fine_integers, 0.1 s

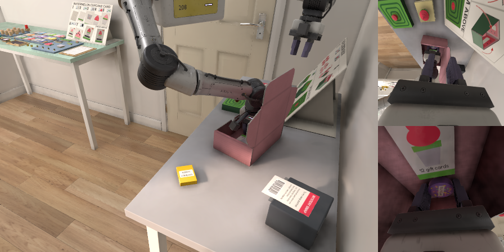R 467 1 822, -5 20 -98, -97 -24 0, 50. L 446 198 1075, 6 -25 -97, 97 24 0, 29. Base. Camera 985 -632 1352, -70 46 -54, 55 83 0
46695,115,82162,-23621,18551,2504,4998,44552,19778,107479,18034,23029,-2382,2888,0,0,0

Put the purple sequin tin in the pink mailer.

46691,85,82189,-23603,18558,2459,6198,44562,19771,107475,18032,23028,-2388,2888,-6,-18,4
